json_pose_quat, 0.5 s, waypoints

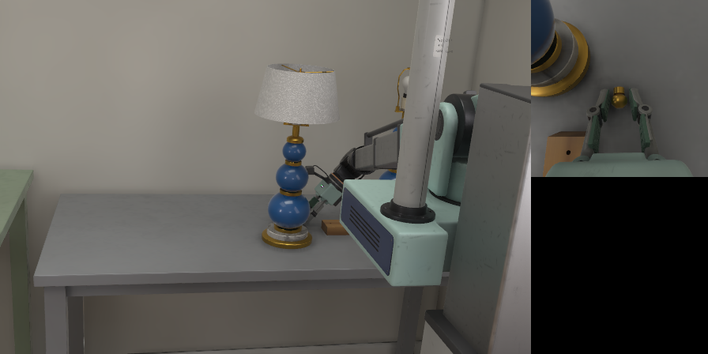R 806 108 739, -2 64 -77, 100 3 0, 31. Base. Camera -983 609 1412, 94 -20 -29, -18 -98 7
{"arm": {"position": [0.806, 0.108, 0.739], "rotation": [0.244, -0.655, -0.674, -0.239], "gripper": 0.031}, "base": [0.000, 0.000, 0.000]}

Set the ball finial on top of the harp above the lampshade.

{"arm": {"position": [0.806, 0.108, 0.758], "rotation": [0.245, -0.655, -0.674, -0.239], "gripper": 0.000}}
